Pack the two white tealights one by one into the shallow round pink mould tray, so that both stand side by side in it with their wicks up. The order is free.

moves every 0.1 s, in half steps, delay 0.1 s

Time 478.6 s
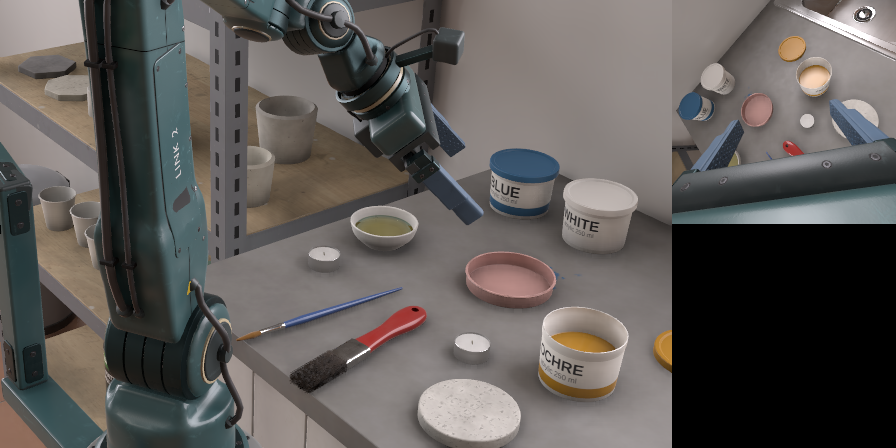C528 R537624501567573514505514401110

hold
R492506509508506504500
R480516524520518512500
R469526538535530521500
R461532547543540527490
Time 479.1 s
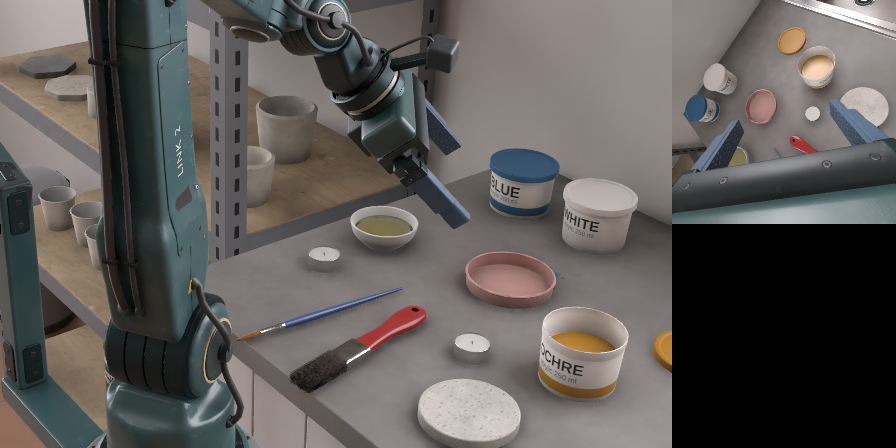C528 R534626506563575516493527404110

R455538552548546531500
R454538555548550534489
R455540552546552535500
R455540552543552537490
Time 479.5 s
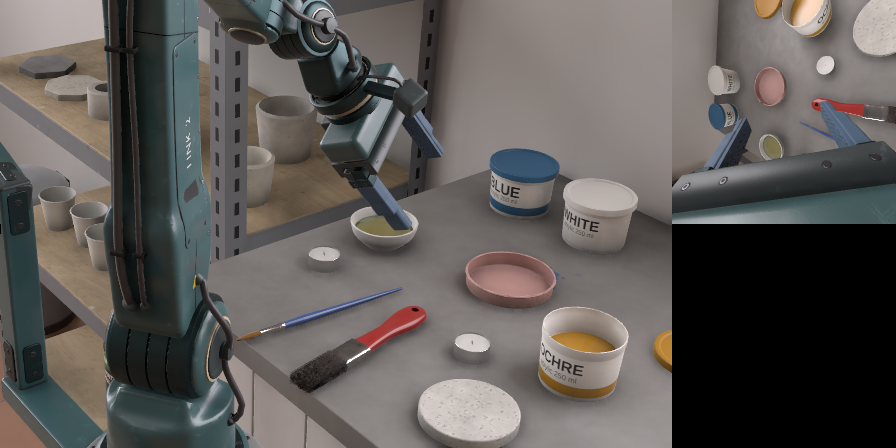C528 R525634517552582523454550427089

R456542551540552537500
R456542551539554538490
R456544551537556540500
R458544550534556539491
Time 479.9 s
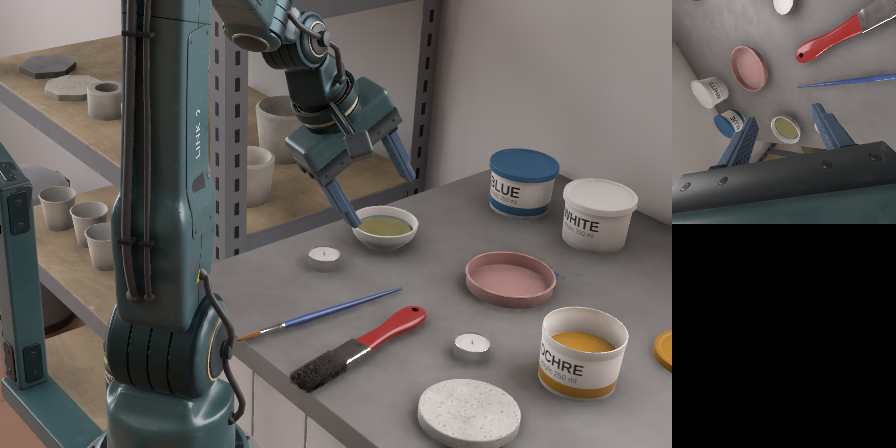C528 R516643527540587529420548465069

R458548547531556542500
R460548545528556541500
R463550543527556543500
R463554543525558544500
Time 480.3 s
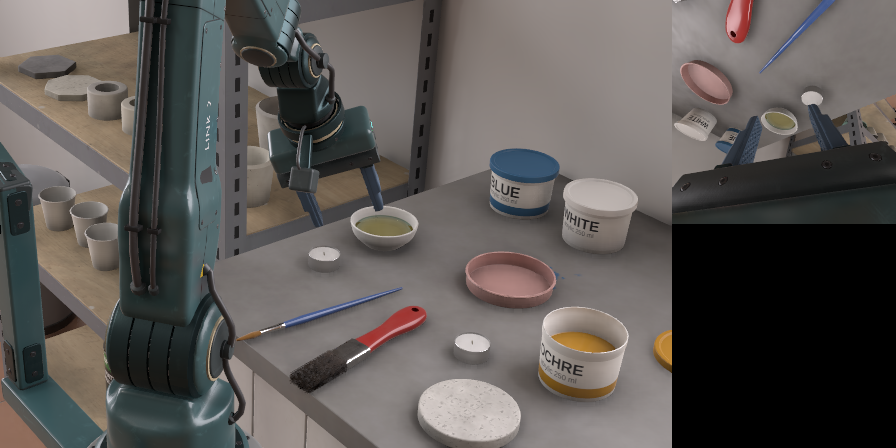C528 R507653537526590534404525509060

R469550535519550539500
R476540527514540530500
R484526515508524519500
R492512506505510509500
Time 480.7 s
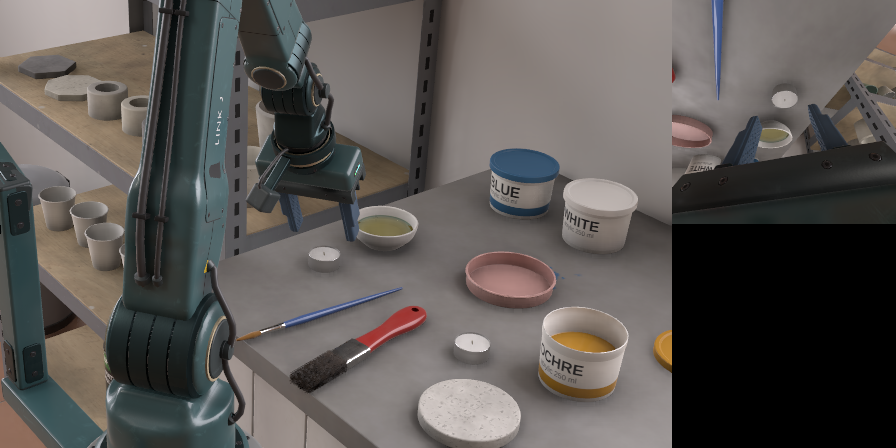C528 R502661543517591537408501538060

hold
R502500499500500500500
hold
R501502502
R503516503
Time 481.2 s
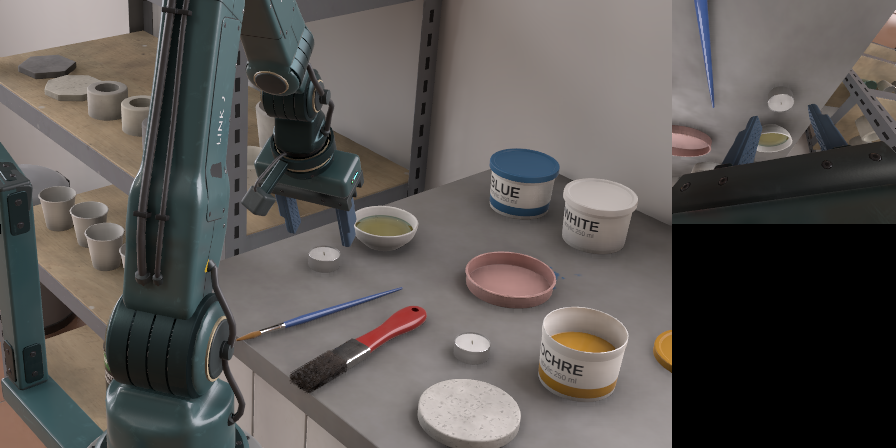C528 R502662543516591537408500539060

R507530505
R507538505
R505536506
R502526506
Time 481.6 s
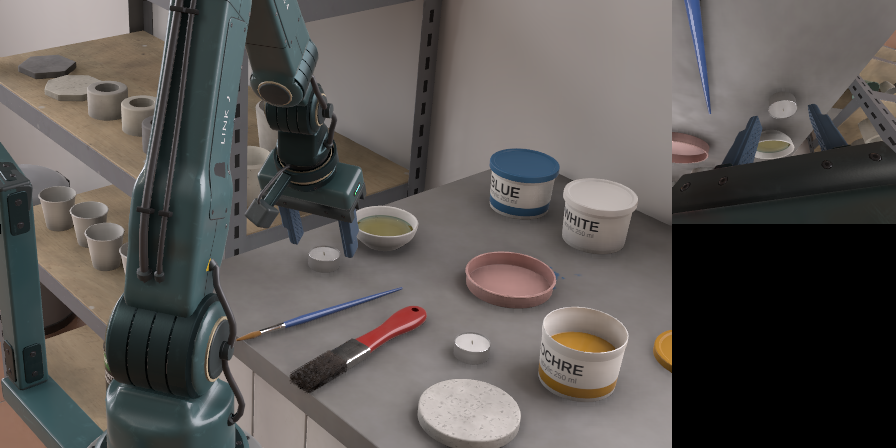C528 R503668544516591537408500539060

R501516504500500500474
R500510503
R500506500
hold
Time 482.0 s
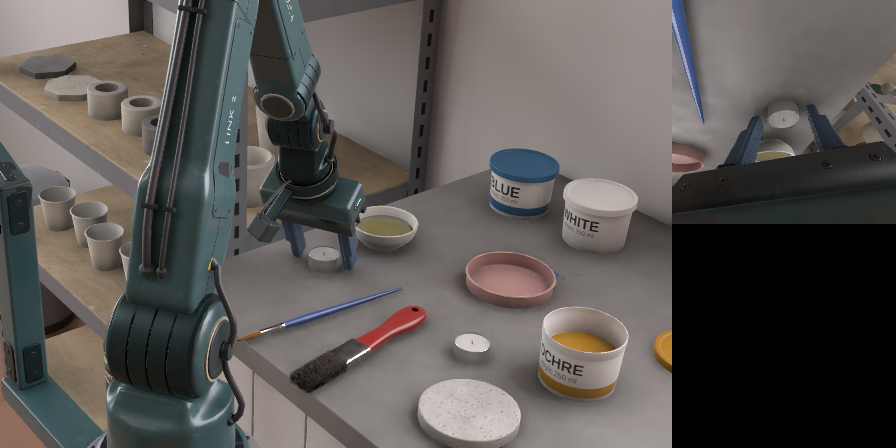C528 R504671544516591537408500539046

R500502500
hold
R500502500500500500497
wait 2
R500482500500502500500
R506462498500506500500
R527446496500516500500
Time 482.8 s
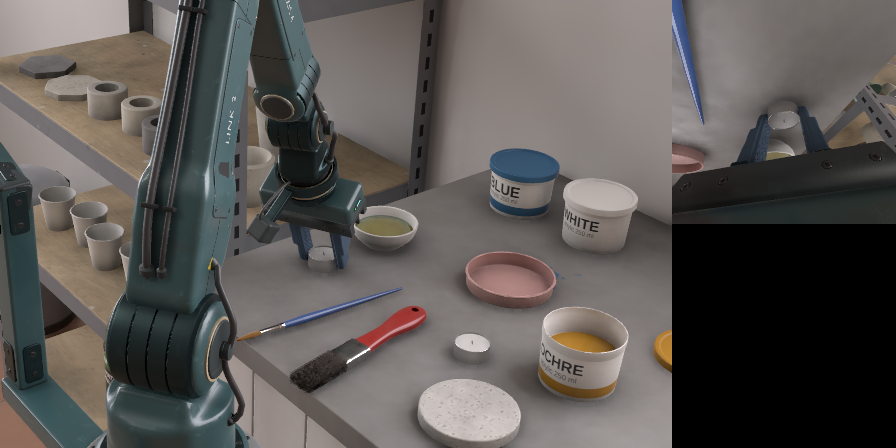C528 R503670544516591537408500540037

R554446490500528500500
R580458484500536500500
R593476481500538500500
R600492478500540500500
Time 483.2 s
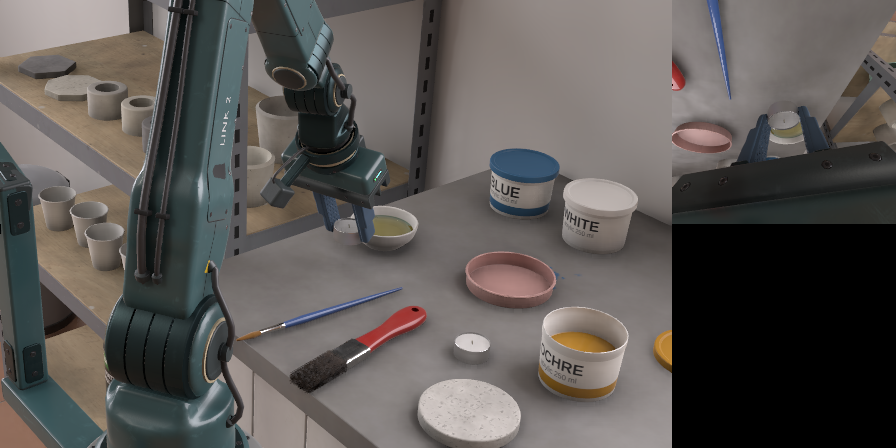C528 R516660542523591533418500558037

R600498478500538500500
R599502479500538500500
R599504479500538500500
R596510479500536500500
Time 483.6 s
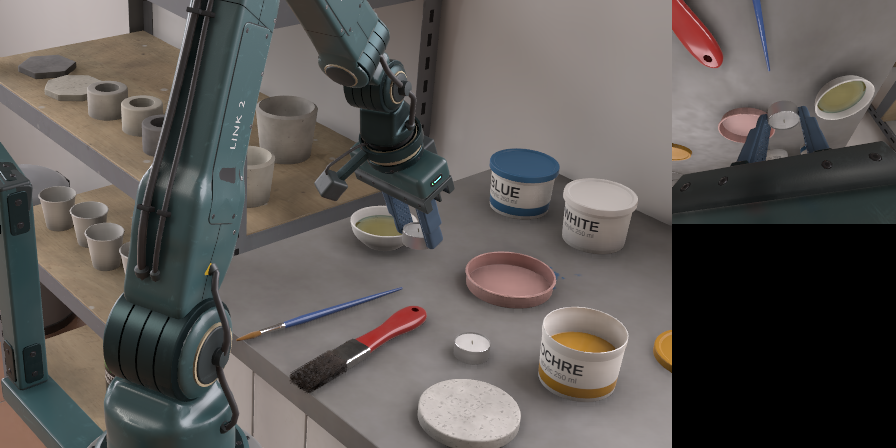C528 R536659537531591526437500578037

R590512481499534498500
R567516484499526498500
R544516490500518500500
R523510494502510499500
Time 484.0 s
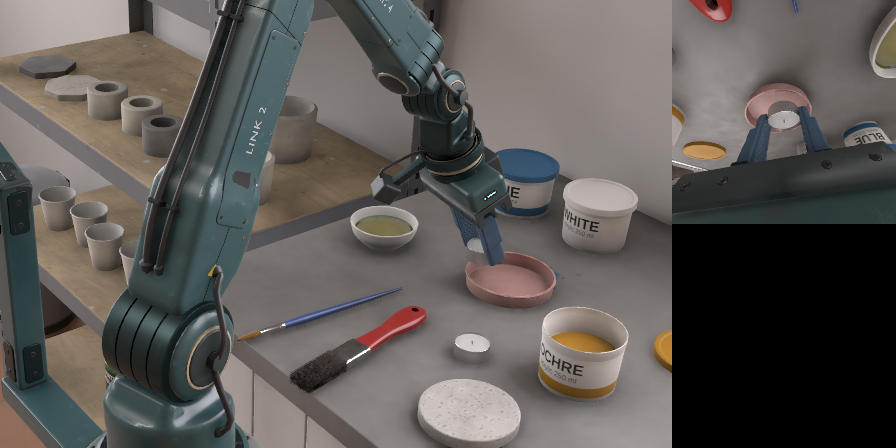C528 R552662534536592518455500589037

hold
hold
hold
R498516501
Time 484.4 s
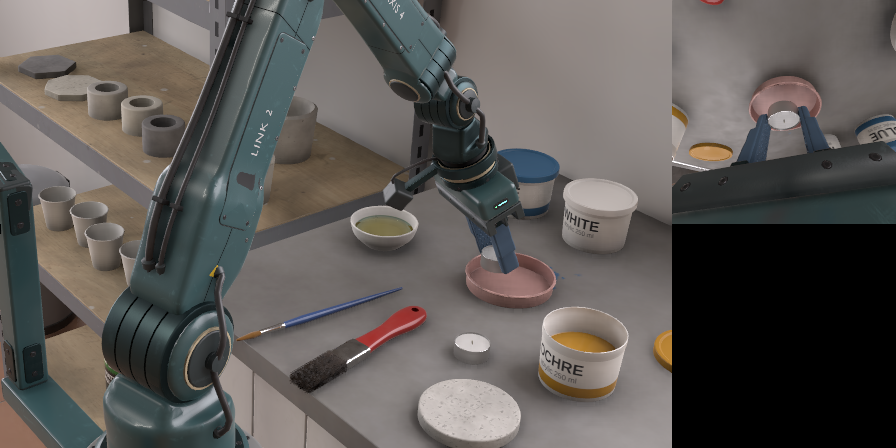C528 R554663533537591518457500591037

R498530501
R500534500
R500528500
R500522500
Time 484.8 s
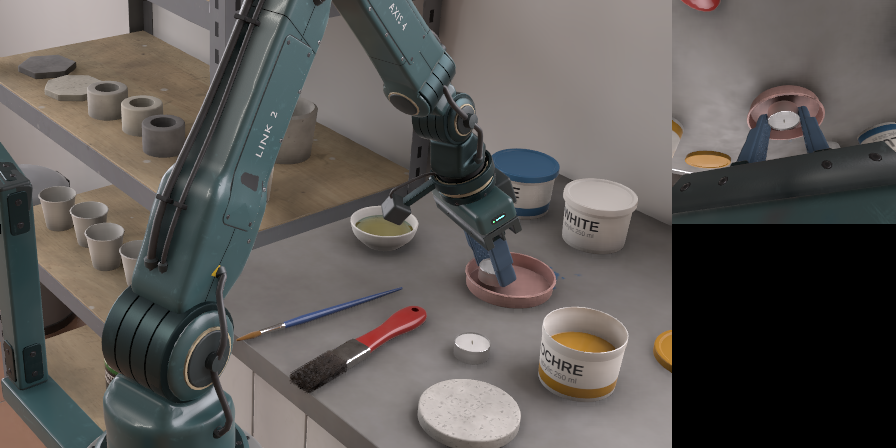C528 R554668533537591518457500590037

R500514500500500500508
R500506500
hold
hold
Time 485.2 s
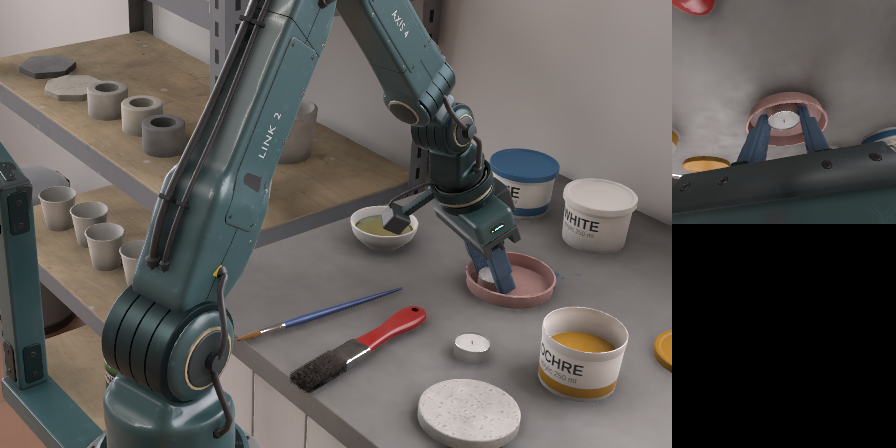C528 R554670533537591518457500590045

hold
hold
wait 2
R500482500
R499464496500500500504
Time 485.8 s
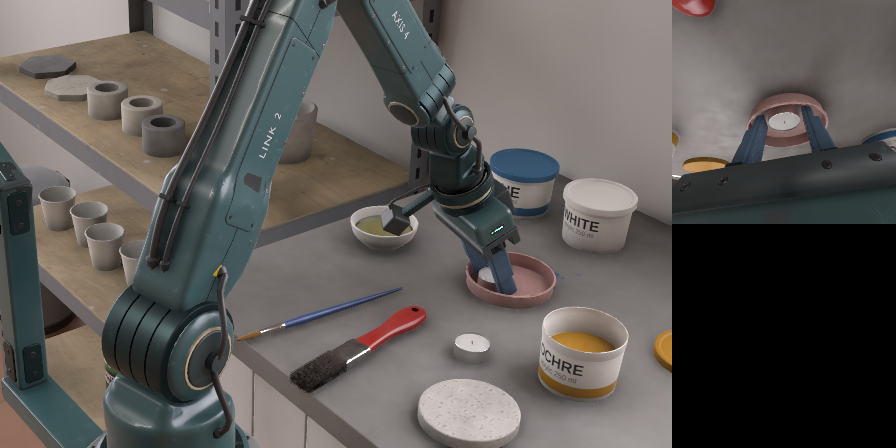C528 R554670533537591518457500590045

R494448479500498500500
R485444459498494501513
R477456434498494501500
R471476416500494500500
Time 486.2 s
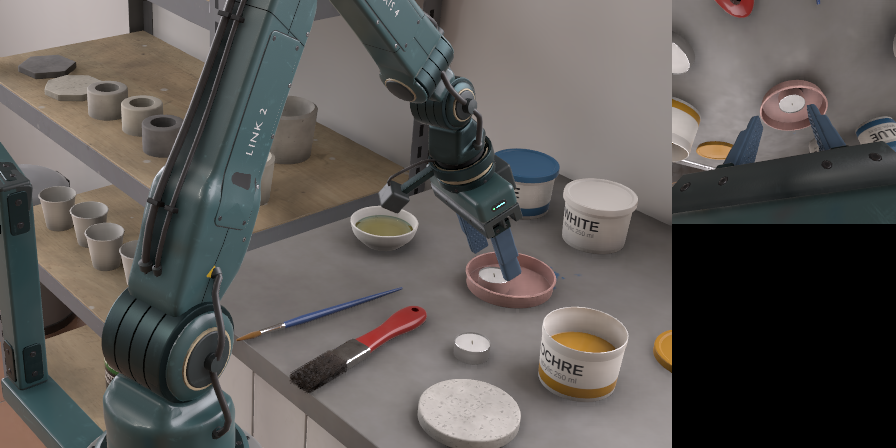C528 R551659525536591518455500589058

R467492405500494500500
R467502405498492501500
R470510411498492501500
R473514422500494500503
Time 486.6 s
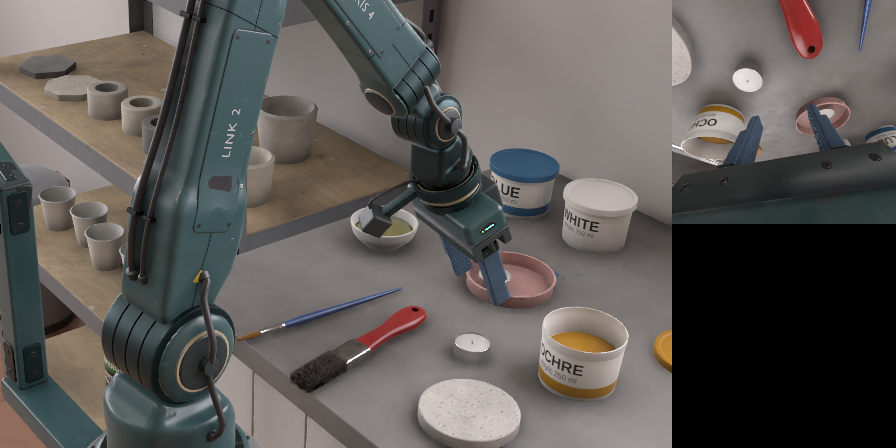C528 R544659506535592520450500587058

R479516442
R487516462498498501500
R493510482
hold
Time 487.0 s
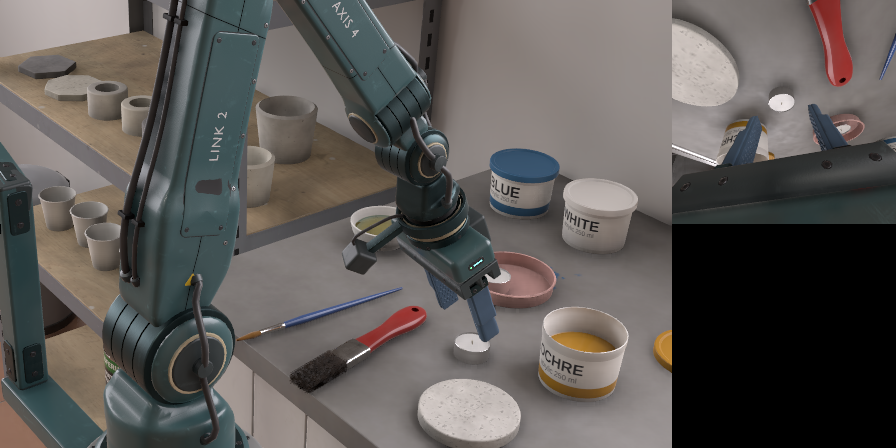C528 R541662497534592520448500586061

R500500500
hold
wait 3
R504516502
R507532505
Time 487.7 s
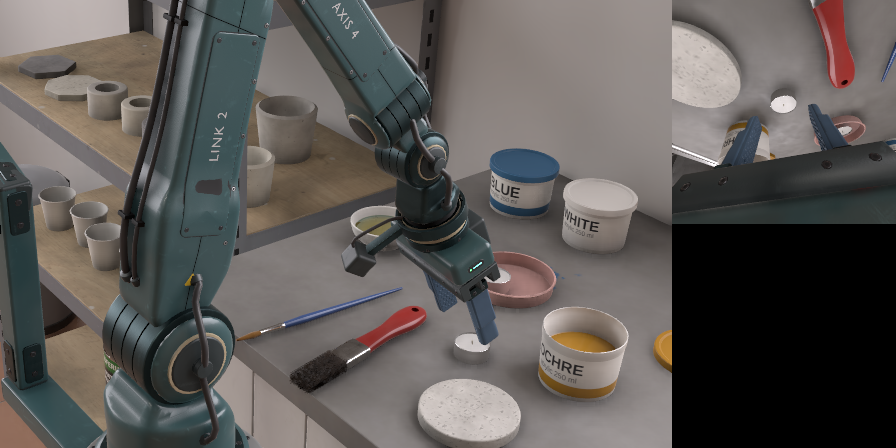C528 R541662497534592520448500586061

R507538505
R505534503
R504526502
R504518502500500500473
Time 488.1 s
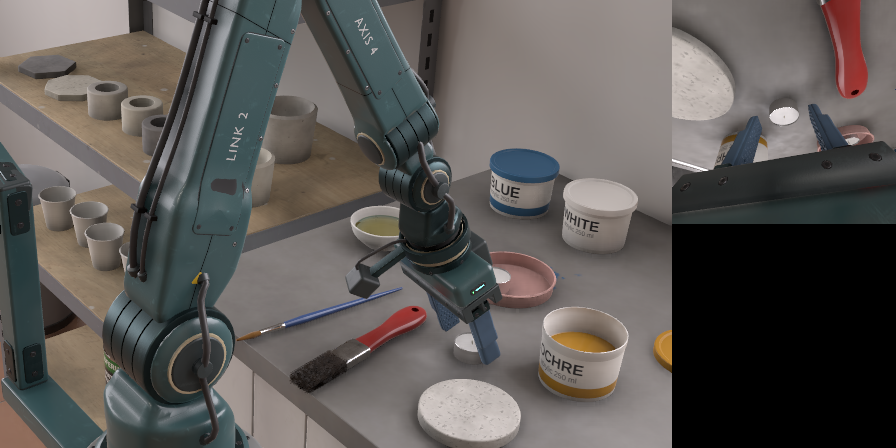C528 R543670498534592520448500586061

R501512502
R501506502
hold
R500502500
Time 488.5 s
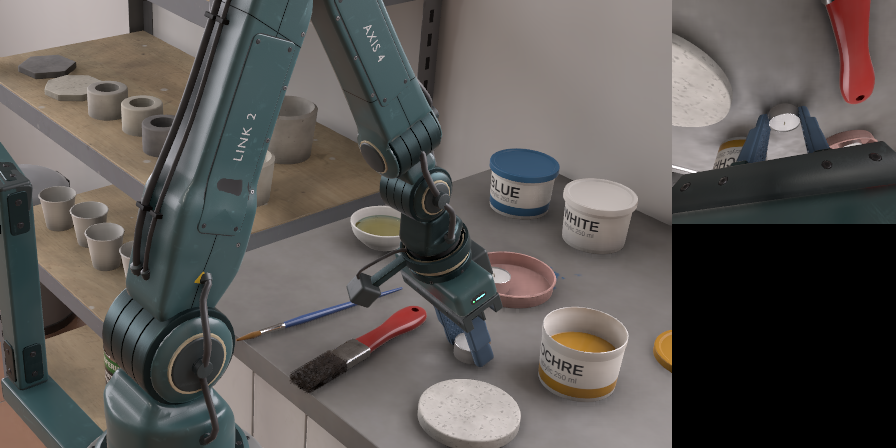C528 R543671499534592520448500586037

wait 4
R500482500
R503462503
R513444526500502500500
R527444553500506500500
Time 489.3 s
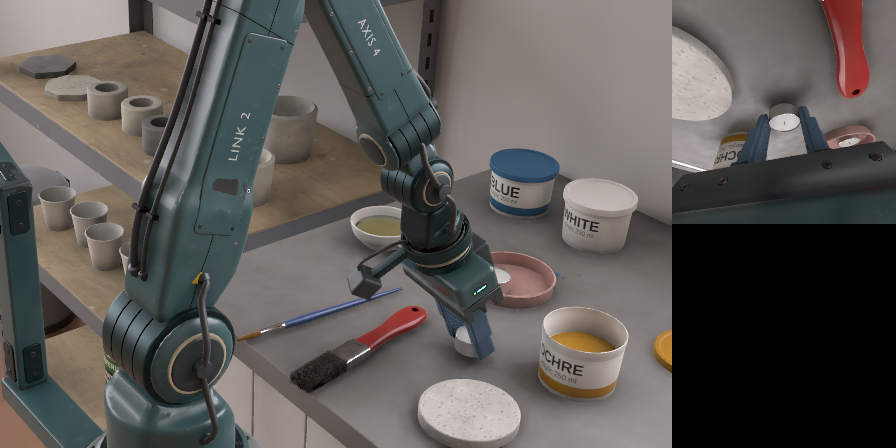C528 R543666499534592520449500586037

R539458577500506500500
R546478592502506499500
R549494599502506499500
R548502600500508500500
